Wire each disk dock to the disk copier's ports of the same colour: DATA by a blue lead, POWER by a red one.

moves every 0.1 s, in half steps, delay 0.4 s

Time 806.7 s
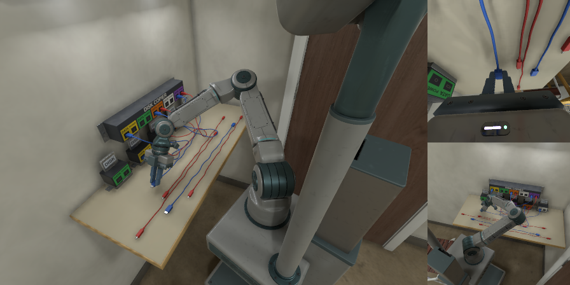C539 R436656385474587458585500447016e533578439

R533450579500536500500e577474467
R529460586500536500500e566480469
R528464592500536500500e556482471
R526470596500538500500e546484472
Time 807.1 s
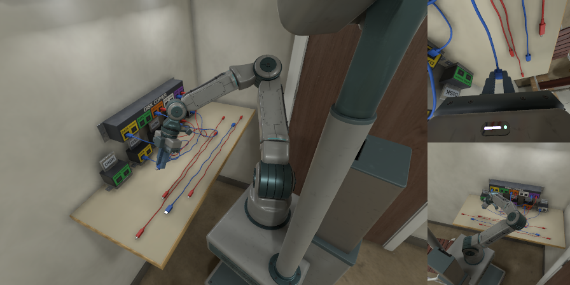C539 R444639394463587467567500426016e552567431

R525474598500538500500
R523476598500538500500
R523476600500538500500
R521478599500536500500
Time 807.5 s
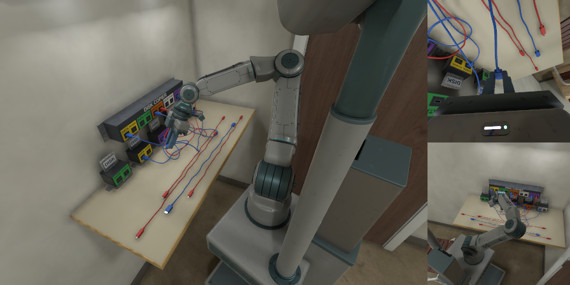C539 R451630413455586478544500410016e565563425

R519482599500536498500
R515484600502538498500
R506486601502538500500e483488495
R492490600502538500500e466494506
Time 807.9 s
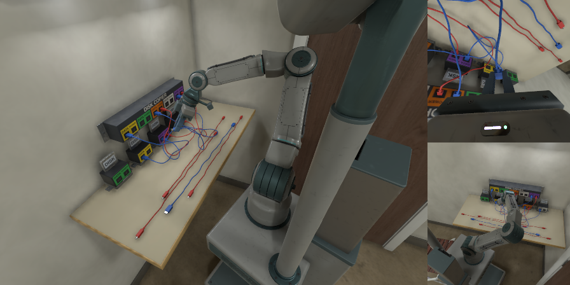C539 R456625435450586491516499401016e570560420

R475496597500538500500
R454502585500536500500
R441506571502534500500
R440506550502526500500
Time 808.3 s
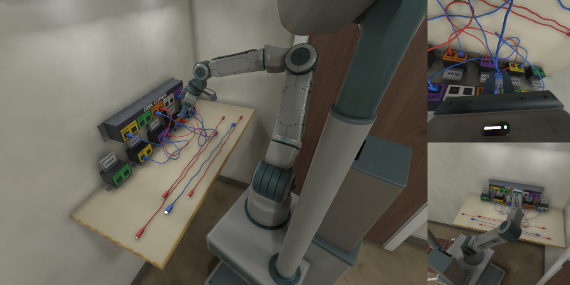C539 R458621457450587506488500401016e566558419

R450502532502516500500
R469500517
R487500506
R498500502500500500500
